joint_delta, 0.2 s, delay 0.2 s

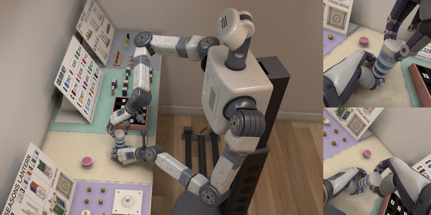R joints 71 44 -97 121 30 -76 89, 490 -126 930, 0 0 -100, 100 -2 0, 41, tips 15 18 124, 25 74 125, 6 76 125, -10 43 56, -22 41 51. L joints 14 11 -55 90 -13 -33 100, 489 -123 823, 15 -78 -60, -98 -19 0, 43, tips 15 -17 124, 23 -75 125, 6 -75 125, -10 -43 56, -22 -42 51. Torso joints 777. Base. Camera 575 1041 2192, -17 -71 -69, -98 20 3

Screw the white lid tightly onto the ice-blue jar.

R486479510490495446552485t503534490i498484496m500483494r499500500l500500500 L500502500502501500500485t504466490i498519495m500517495r500500500l500500500 B500500500
